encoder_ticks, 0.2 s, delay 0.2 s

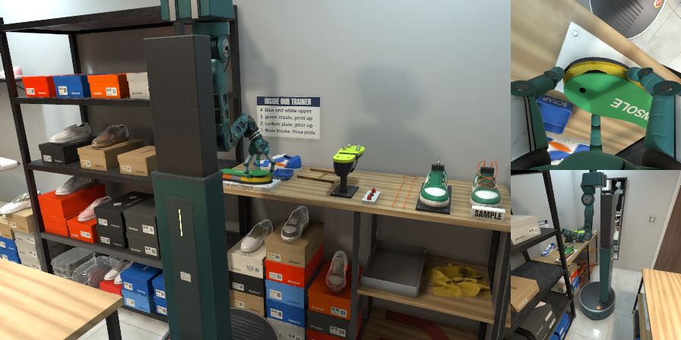R joints -10 -2 106 -41 -105 -94, 363 -23 62, 0 0 -100, -4 100 0, 107, tips 0 -61 153, 52 30 152, -55 32 153. Torso joints 831. Base. Camera -1141 -853 559, 84 47 -27, 48 -87 -3
1938,2022,3259,1578,849,981,107,0,-61,153,52,30,152,-55,32,153,831,0,0,2048

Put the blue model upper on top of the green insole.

1936,2021,3274,1574,839,974,108,0,-62,153,54,31,152,-53,31,153,831,0,0,2048
